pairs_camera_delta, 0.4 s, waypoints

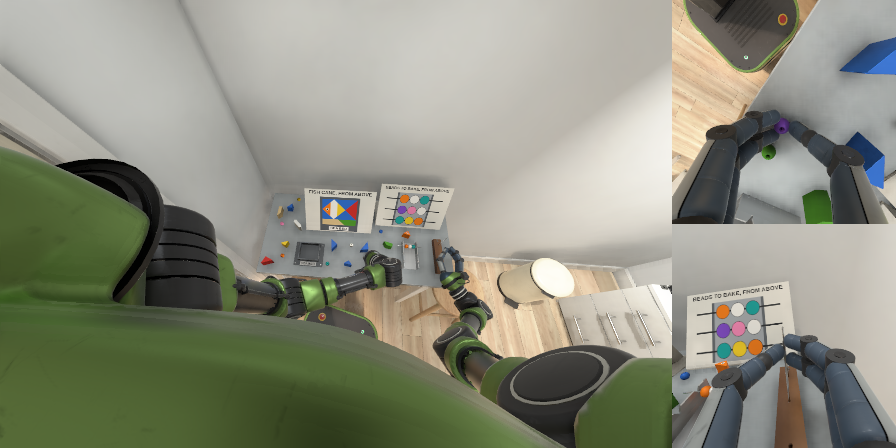R 450 110 898, 7 -90 42, 100 8 0, 0, tips 0 -8 146, 12 8 147, -12 8 147. L 144 195 951, 0 44 90, -44 -81 39, 9, tips 0 13 145, 12 -13 147, -12 -12 146. Base. Camera 957, 0 -44 -90

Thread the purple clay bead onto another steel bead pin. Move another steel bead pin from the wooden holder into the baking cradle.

R: position x=+0 y=-1 z=-3 thumb thumb_x=+0 thumb_y=+6 thumb_z=-2 index index_x=+0 index_y=-5 index_z=-2 middle middle_x=+0 middle_y=-4 middle_z=-1 | L: position x=-1 y=-8 z=-12 rotation rx=+0.0 ry=+2.4 rz=-0.6 grip=-9 thumb thumb_x=+0 thumb_y=-4 thumb_z=-1 index index_x=+0 index_y=+3 index_z=-1 middle middle_x=+0 middle_y=+2 middle_z=-1
